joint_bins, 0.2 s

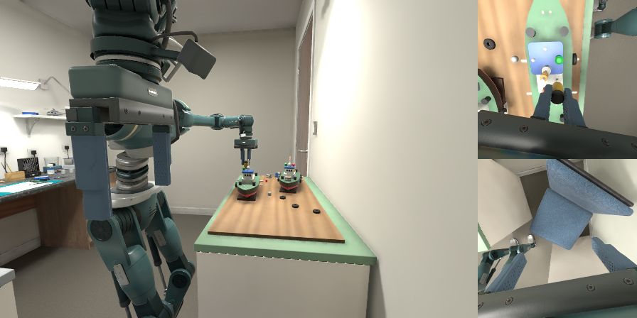R joints 138 15 123 86 31 61 109, 355 -579 264, 0 0 -100, 0 -100 0, 110. L joints 85 64 -87 117 -92 90 -53, 398 274 167, 0 0 -100, -96 27 0, 19. Torso joints 465. Base. Camera 502 -806 330, -13 98 -13, 99 13 0

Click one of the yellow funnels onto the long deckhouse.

128 128 128 128 128 128 128 255 121 128 125 128 121 121 128 0 128 128 128 128
